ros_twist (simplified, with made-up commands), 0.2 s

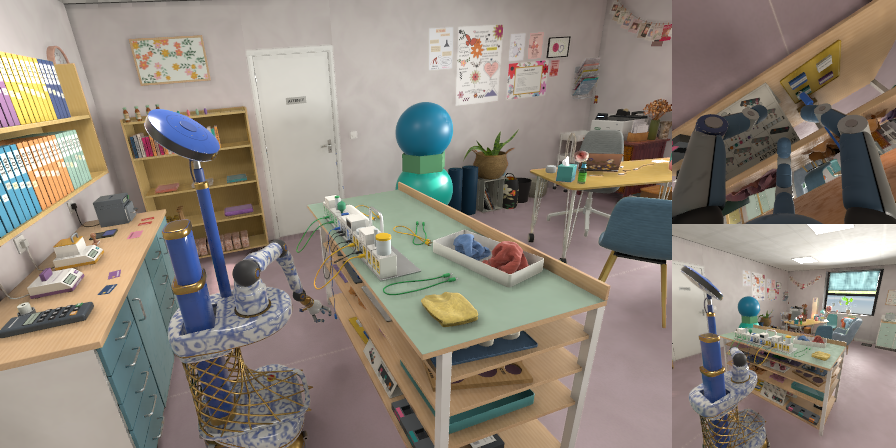R 429 383 387, 55 19 -82, 64 53 56, 44, tips 0 -30 147, 26 15 147, -26 15 146. Base. Camera 166 -1410 1660, 19 91 -36, 97 -24 -8

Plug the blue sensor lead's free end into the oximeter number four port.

twist: {linear: {x: 0.049, y: 0.010, z: 0.025}, angular: {x: 0.06, y: -0.26, z: 0.76}}
gripper: {position: 0.044}
thumb: {thumb_x: 0.000, thumb_y: 0.000, thumb_z: 0.000}
index: {index_x: 0.000, index_y: 0.000, index_z: 0.000}
middle: {middle_x: 0.000, middle_y: 0.000, middle_z: 0.000}
cmd_vel: {linear: {x: 0.000, y: 0.000}, angular: {z: 0.00}}
